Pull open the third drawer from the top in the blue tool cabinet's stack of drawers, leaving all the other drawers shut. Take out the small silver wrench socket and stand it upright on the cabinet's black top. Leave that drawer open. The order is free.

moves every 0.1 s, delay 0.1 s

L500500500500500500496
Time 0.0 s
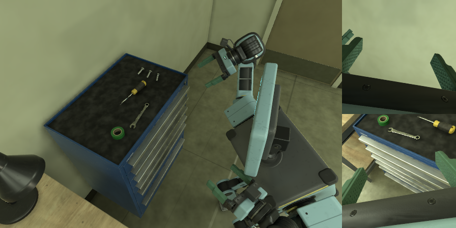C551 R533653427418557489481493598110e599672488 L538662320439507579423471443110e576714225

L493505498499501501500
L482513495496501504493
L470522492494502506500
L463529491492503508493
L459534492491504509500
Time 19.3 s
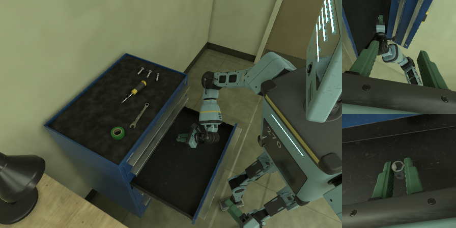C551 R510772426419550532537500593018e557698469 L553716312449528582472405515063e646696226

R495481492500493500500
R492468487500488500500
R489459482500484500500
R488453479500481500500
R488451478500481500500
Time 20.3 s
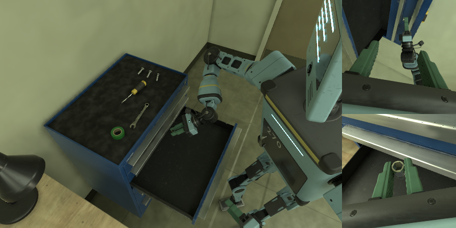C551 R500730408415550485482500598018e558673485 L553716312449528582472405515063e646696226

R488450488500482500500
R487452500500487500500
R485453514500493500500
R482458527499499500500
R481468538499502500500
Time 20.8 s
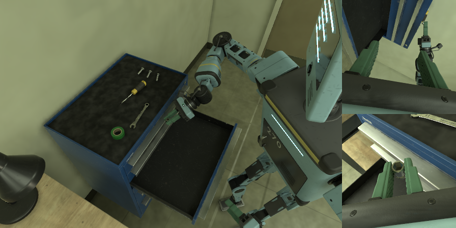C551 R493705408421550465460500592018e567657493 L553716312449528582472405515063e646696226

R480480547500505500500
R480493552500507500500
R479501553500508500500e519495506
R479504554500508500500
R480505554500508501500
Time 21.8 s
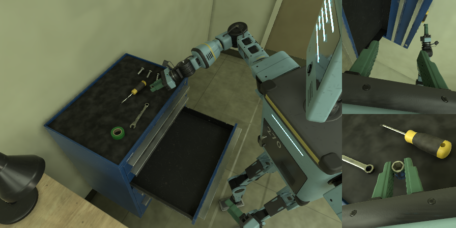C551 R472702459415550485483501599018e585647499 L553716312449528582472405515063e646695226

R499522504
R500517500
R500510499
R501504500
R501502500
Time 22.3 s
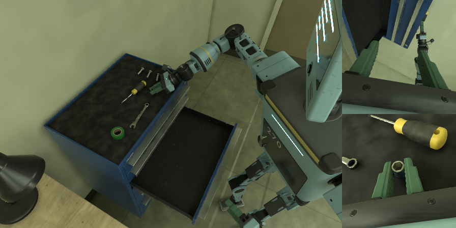C551 R472710461414549485483500599018e582650498 L553716312449528582472405515063e646695226

hold
hold
R500502500500500499528
hold
hold
hold
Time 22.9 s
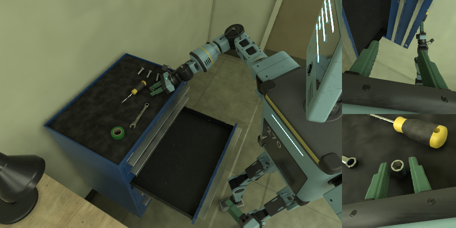C551 R472711461415550485483501599040e582650498 L553716312449528582472405515063e646696226

L500500500
hold
R503496500500500500506
R509488501
R517478504500501500508e522490504
R525472505e532486505
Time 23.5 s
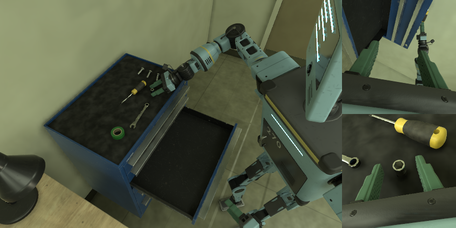C551 R473709461415550485483500599052e584648499 L553716312449528582472405515063e646696226

R531471505500500500513
R536475506
R539481506500499500511
R540484507
R535487506500500500506
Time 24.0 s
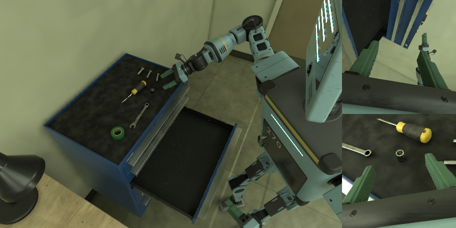C551 R491695464415550486484500599084e604638500 L553716312449528582472405515063e646696226

R526492504
R515496502
hold
R501500501
hold
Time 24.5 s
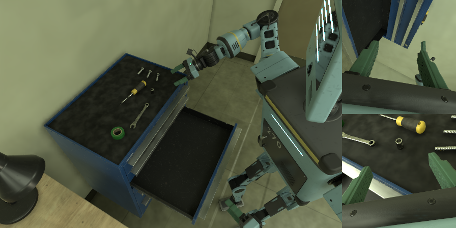C551 R503691466415550486484500599090e616632497 L553716312449528582472405515063e646696226

hold
hold
hold
hold
hold
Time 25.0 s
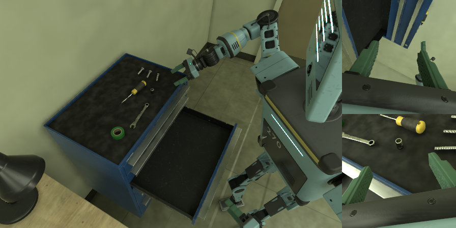C551 R503691466415550486484500599090e616632497 L553716312449528582472405515063e646696226

hold
hold
hold
hold
hold
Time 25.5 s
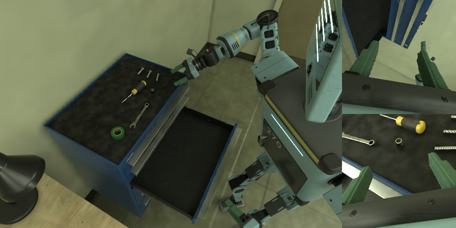C551 R503691466415550486484500599090e616632497 L553716312449528582472405515063e646696226

done
